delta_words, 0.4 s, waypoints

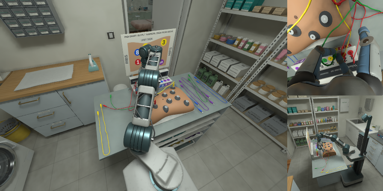R 14 530 659, 0 100 0, -72 0 69, 4, tips 0 -11 156, 97 0 156, 0 12 157, -97 0 156. Base. Camera 1569, 0 71 70, 100 0 0

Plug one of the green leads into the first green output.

R right 92 away 65 tipaway 0 close 4t500519489i501500500m500470480r500500500 B500500500
